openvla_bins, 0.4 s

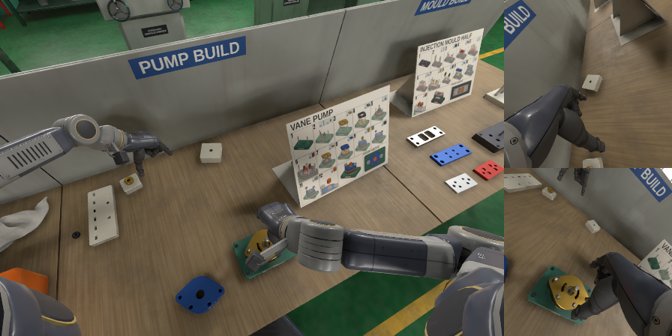R 42 168 578, -3 60 80, -42 -73 54, 64, tips 15 -7 124, 15 101 125, 6 44 74, -10 40 66, -22 39 59. L -299 -18 702, 0 60 80, -64 61 -46, 64, tips 15 8 124, 15 -100 125, 6 -43 74, -10 -40 66, -21 -39 59. Base. Head 0 53. Camera 705, 0 -60 -80

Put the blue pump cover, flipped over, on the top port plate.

128 128 128 128 128 128 178 128 127 128 131 130 128 128 133 146 128 128 128 128 128 128 128 128 128 128 128 128 170 128 128 128 128 128 128 128 128 128 128 128 128 128 128 128 128 128 128 128 128
